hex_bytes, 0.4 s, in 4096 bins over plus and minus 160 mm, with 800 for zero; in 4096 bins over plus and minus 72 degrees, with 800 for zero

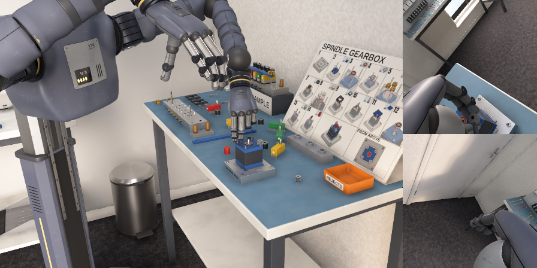R -25 192 729, 0 100 0, 87 0 -49, 96, tips 15 -12 123, 21 106 124, 4 106 125, -13 107 122, -28 104 102. L 78 465 1101, 0 100 0, 0 0 100, 7, tips 15 -36 124, 23 -58 125, 7 -58 125, -10 -41 57, -21 -41 52. Base. Camera 575, -2 38 92, 100 5 0

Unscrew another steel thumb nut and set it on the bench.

8008008008008008000008008008008008008008008008008008008008008008008117FB7FD80080257FFFF8008008008008008008008008008008008007F87EA7EB800800800
